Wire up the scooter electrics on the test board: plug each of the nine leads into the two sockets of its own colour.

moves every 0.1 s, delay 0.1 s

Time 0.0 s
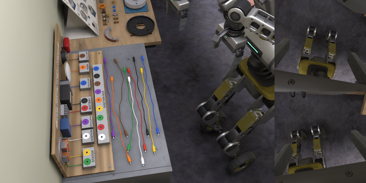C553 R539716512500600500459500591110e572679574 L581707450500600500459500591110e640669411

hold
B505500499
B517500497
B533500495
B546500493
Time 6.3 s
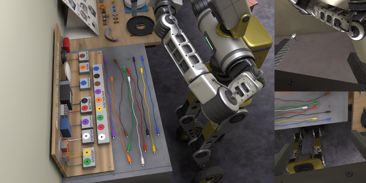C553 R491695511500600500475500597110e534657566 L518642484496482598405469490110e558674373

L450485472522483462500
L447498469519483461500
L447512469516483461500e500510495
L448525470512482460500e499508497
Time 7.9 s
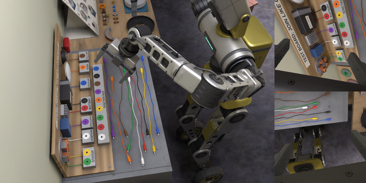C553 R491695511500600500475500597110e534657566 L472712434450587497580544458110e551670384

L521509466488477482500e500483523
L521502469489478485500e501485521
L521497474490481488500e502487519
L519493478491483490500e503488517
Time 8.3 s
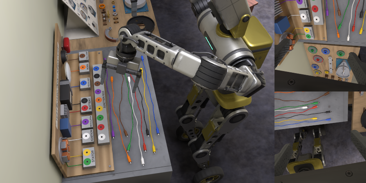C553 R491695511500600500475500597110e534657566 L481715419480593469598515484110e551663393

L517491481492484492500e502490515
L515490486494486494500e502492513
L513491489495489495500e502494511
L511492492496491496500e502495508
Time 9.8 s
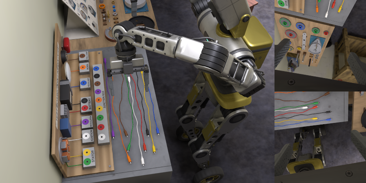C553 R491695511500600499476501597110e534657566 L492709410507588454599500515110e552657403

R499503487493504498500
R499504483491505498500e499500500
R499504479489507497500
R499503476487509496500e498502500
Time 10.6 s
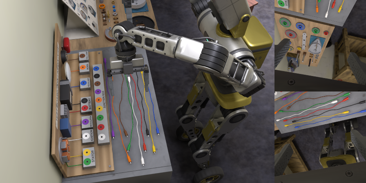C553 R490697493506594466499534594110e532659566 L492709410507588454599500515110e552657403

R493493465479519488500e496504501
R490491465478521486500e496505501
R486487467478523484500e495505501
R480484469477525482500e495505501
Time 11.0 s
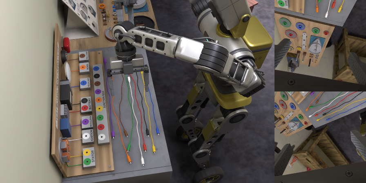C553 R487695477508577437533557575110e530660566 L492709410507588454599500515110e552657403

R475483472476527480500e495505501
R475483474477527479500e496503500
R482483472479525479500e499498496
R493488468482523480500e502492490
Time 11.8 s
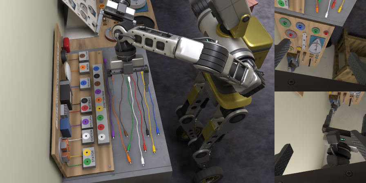C553 R476685450479533408593536491110e529656559 L492709410507588454599500515110e552657403

R492523498496530484500
R484519508498531490500e513484480
R476503515500531500500e514485479
R472488521501531508500e516485479
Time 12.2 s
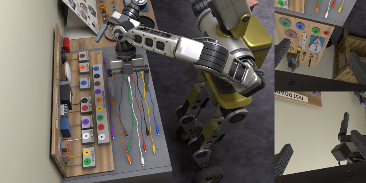C553 R473693448448536422585513449110e534649550 L492709410507588454599500515110e552657403

R474479526502530512500e517486479
R478475530502530513500e518488479
R484473534501530514500e518489479
R491472537500530514500e518490479
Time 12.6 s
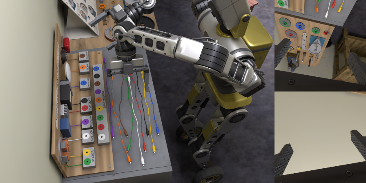C553 R460684461411524460545526415110e544642539 L492709410507588454599500515110e552657403

R495478537495531509500e513493478
R495498530485529498500e502498479
R495520517476525487500e492503483
R496533507472521482500e486506485
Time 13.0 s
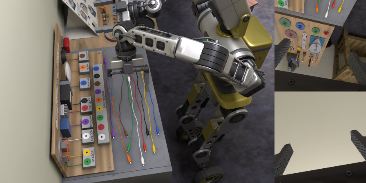C553 R458678475401516497506518402110e547640533 L492709410507588454599500515110e552657403

R501537502472520481500e485506487
R506536498474520482500e486506488
R509535498475521482500e486507490
R511532505477524482500e483509496
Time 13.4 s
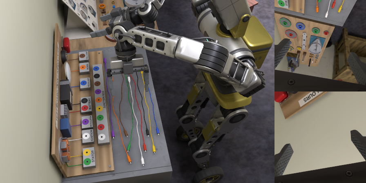C553 R459693476412545515474480406110e541643526 L492709410507588454599500515110e552657403

R513525518482528483500e480510505
R512517529488529484500e480511512
R512512532492526486500e482511514
R514510530495524487500e484511514
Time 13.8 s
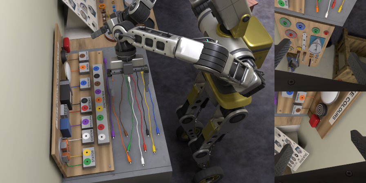C553 R464704483436571530433468433110e533647528 L492709410507588454599500515110e552657403

R515507527496521487500e486510513
R515506523498518487500e488509512
R514505520499516488500e489509509
R513503517499514490500e491509509
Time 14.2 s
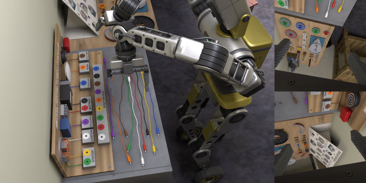C553 R470708495464583542410481461110e526652534 L492709410507588454599500515110e552657403

R512502514499512491500e493507508
R511501512500510492500e494506506
R509501510500508493500e494505505
R506500507500505495500e496504504
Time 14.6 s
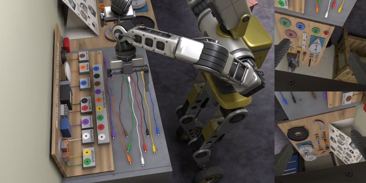C553 R476709502485588546402494479110e523655537 L492709410507588454599500515110e552657403

R504500504500503496500
R503500502500502498500
R501500501
hold
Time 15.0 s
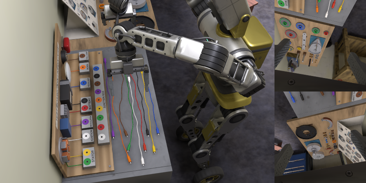C553 R478709504493588546401500485110e522656539 L492709410507588454599500515110e552657403

R500500500500500500500
hold
R500502500500500500460 L501502499500500500460
R501508499501499500460 L502508499499500500460
R503516498501498500460 L503516498499500500460
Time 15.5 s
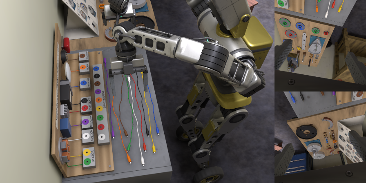C553 R478710504493588547401500485089e522656539 L492710409507588453599500515086e552657403

R505529496502498500460 L506529496498500500460
R507540495503497501460 L509540494497500500462
R509546495503496501489e491508493 L511546493497499499500e492515483
R509547495503495501500e489511491 L511548493497499499500e488523480
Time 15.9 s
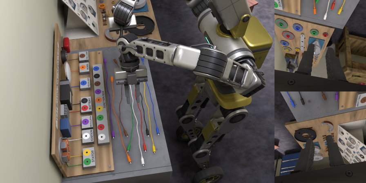C553 R481724502490586549402500481023e519659538 L495724408507586450599500515023e552659399

R509548494503495501500e482520492 L511548493497500500500e488524483
R509549494503496500500e480525491 L511549493497500500500e488526485
R509548495503496500500e479529490 L511548493497500500500e487527487
R509548494503496501500e481528487 L511548493497500500500e486531488
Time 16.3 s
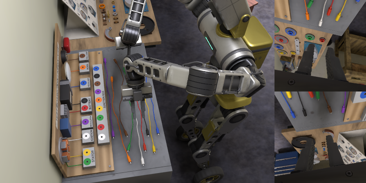C553 R485746500486584553403500474023e512667534 L500746404508584446599500515023e546670391

R509548494503495501500e482531486 L510548494497499499500e486532491
R508548495503496501500e483534486 L510548494497499499500e487535492
R506546496502497501500e486534487 L507546495497500500500e488535494
R504542498e488535493 L505542497e491536494
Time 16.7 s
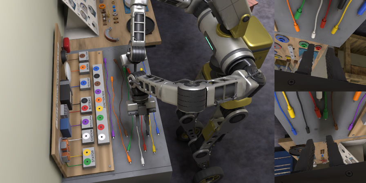C553 R489770498481580556405500468023e502685526 L505770401509581442599500516023e539688386

R502531499500499500500e492528497 L502531499e494527496
R500518500 L501518500
R500508500 L500508500
hold
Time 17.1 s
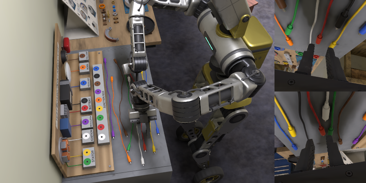C553 R489779497480580556406500467023e500692525 L506779401509580441599501516023e537695385

hold
R500500501501500500495 L500500499499500500500
R498501504504500501500 L501501496496501499500
R496503508507500502500 L501503492492501498500
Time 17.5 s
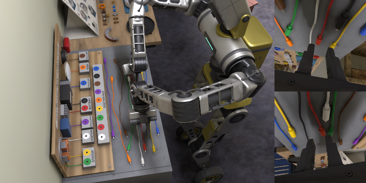C553 R489779498480580557406500467018e500693525 L506780401509580440599501516023e537696386

R495505511509499503500 L501505489490501498500
R495507512510499504500 L502507488489501499500
R496509510509500504500 L502509490491501499500
R498510507506500502500 L501510493494501499500
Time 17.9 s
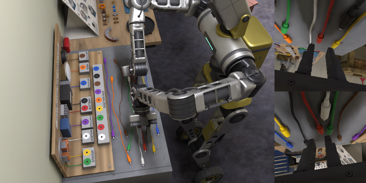C553 R487783503475569568406500466018e500697519 L506783395510569428599500514023e534699390

R499508503 L500510497
R500506501e498508501 L500509499e500509499
R502503500e498509505 L500505500e500507498
R503502501500500500500e498508505 Le500504499
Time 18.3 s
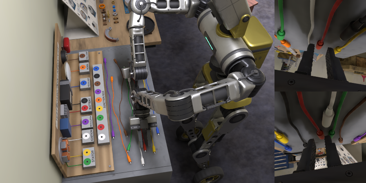C553 R487785504475567570406500466018e499700518 L506786395510567426599500514023e533702391

R504504502 L500502500
R503507501 L500504500e500508498
R502508500 L500505500
R501506500 L500505500
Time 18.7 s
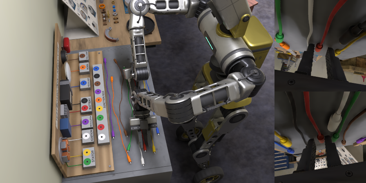C553 R488788504475567570406500466018e499703519 L507788395510567426599500514023e533705390

R500503500 L500503500
hold
hold
R500502500500500500482 L500502500500500500477
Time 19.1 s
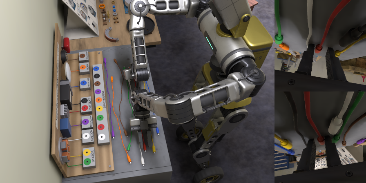C553 R488788504475567570406500466018e499703519 L507788395510567426599500514023e533706390

R500501500 L500501500
L499500500
hold
hold
hold
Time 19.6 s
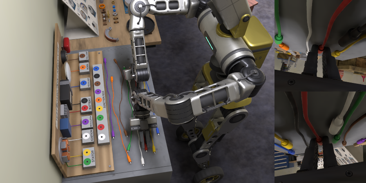C553 R488788504475566570406500466010e499703519 L507788395510567426599500514010e533706390

hold
R499496500497501500500 L499496500502499501500
R499491499495503501500 L499490501504498503500
R500483498492505503500 L500484502507496505500
R500479497489507504500 L500480502509494507500
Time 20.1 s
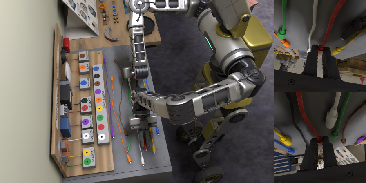C553 R488785504476570567405497469010e499701521 L506785395509570429599503516010e534704388

R499479496486509504500 L498479502511492509500
R498481496485510504500 L496481502512491510500
R496483495485509504500 L495483501512492510500
R495485493485509505500 L494485501512492509500
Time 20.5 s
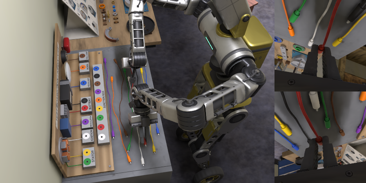C553 R487776502479582554402486484010e499694532 L505776396506582443595513529010e541697379

R493487491484510505500 L491487500513492509500
R491488490484510504500 L489488499513492510500
R491489490485509504500 L488489499512492510500
R491489490485509505500e506494517 L488489500512492510500e516496486
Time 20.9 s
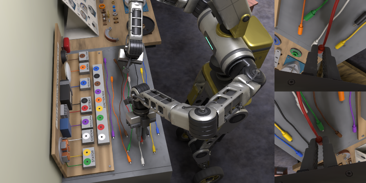C553 R484770497480592534403477505010e502690544 L500770396498593463587520545010e551695369

R490489490484510505500 L488489500513492510500e516497487
R491489489484510505500 L489489500513492510500
R490490488485510504500 L488490500512491509500
R490491488485510503500 L488491500512491508500
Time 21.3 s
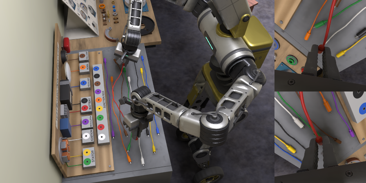C553 R479765492477596514407474526010e504689552 L495765396487597480577522560010e557694364

R490492488485510502500 L488492501513491508500
R491492488485511502500 L487492501513491507500
R491492487485511501500 L487492501513491507500
R490492487485511501500 L487492502513491507500
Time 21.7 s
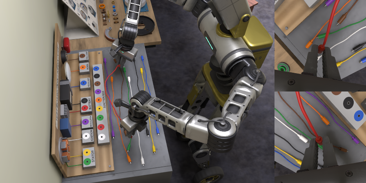C553 R476762488475597498413479544010e505690556 L490761396479598495566518573010e561696361

R490493487485511501500 L487493502513491506500
R490493486485511501500 L487493502513490506500
R490494485485511501500 L487494504513490506500
R490496482486511500500 L486496506513491505500
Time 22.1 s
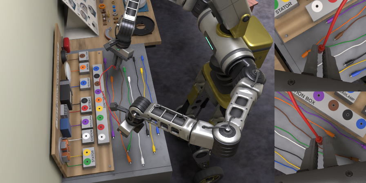C553 R471758480472593478424492564010e506694561 L484758397468594512552506585010e565699358

R487499476488510500500e495503490 L483499513511491504500e495502503
R483502469489509500500e491503480 L480502520509492504500e487501508
R478505463491508500500 L478505528508493503500e481504511
R475507460493506500500 L476507532506495502500e475504516
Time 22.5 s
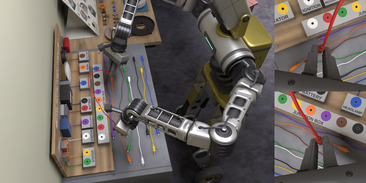C553 R465758470469590468433503574010e504695556 L476758404461590521542497591010e563700359

R473508461495505501500 L477509529504496503500e477504516
R472510464495504503500 L479510522504496505500e482506513
R472511470496503505500 L482511512503497507500
R472512475497502507500 L484513504501498507500
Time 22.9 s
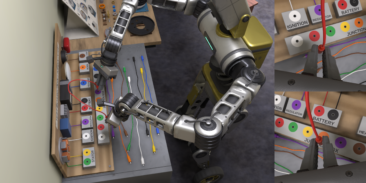C553 R453763453465586464438508578010e499700540 L466762415455586524536492593010e553702366

R472513479497502508500 L485514500501499508500
R474515481497501508500 L486516499501499509500
R479517485497501509500 L489517499500499509500
R485518490498501509500 L493517500499499509500
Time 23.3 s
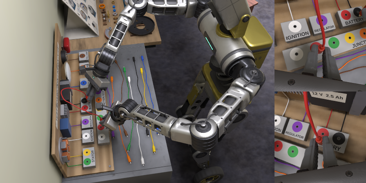C553 R441769443454580461440505580010e498707529 L460769415444579524535496594010e551707367

R492515494499500507500e500508492 L496513501499500507500
R496510497500499505500e500503495 L498508501499500504500
L500504500
R499501500500500501500
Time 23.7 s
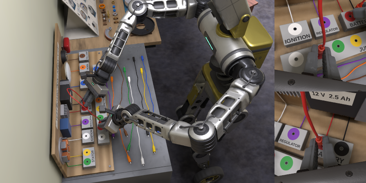C553 R438775441447575460439500579010e498711524 L458774416437574523534500594010e551711367

L500500500
hold
hold
hold
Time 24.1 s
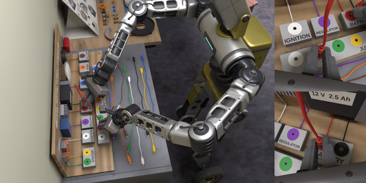C553 R438774441447574460439500580010e498711524 L458774416437574523534500594010e551711367

hold
R500502501 L500502500
R499505502 L499505500
R499507502 L500508500
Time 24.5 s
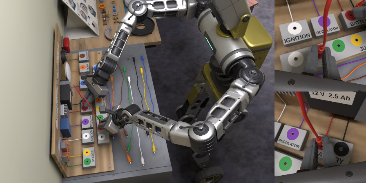C553 R438775441447574460439500580010e498711524 L458775416437574523534500594010e551711367

R500509501500500499500 L501510500
R502517502502501498500 L502517500499500498500
R503526502503500496500 L504526499498500495500e495505505
R504532504504500495500 L504530499499500493500
